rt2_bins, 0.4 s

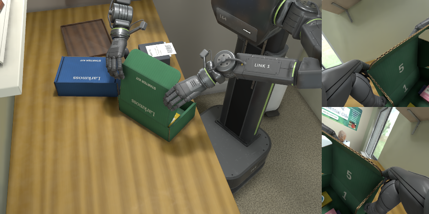R 568 -106 180, 7 42 -90, 87 43 27, 46, tips 11 10 104, 18 68 105, 3 68 105, -11 68 102, -23 70 92. L 530 96 182, 20 -37 -91, -96 9 -25, 46, tips 11 -10 104, 18 -68 106, 4 -68 105, -10 -69 102, -23 -70 92. Base. Camera 1058 618 958, -45 -50 -74, -75 66 1

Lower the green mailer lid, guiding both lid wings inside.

0 128 129 128 128 129 126 113 128 128 128 128 128 128 128 128 128 128 128 128 128 128 128 128 127 128 129 127 129 117 128 127 128 128 128 128 128 128 128 128 128 128 128 128 128 128 128 128
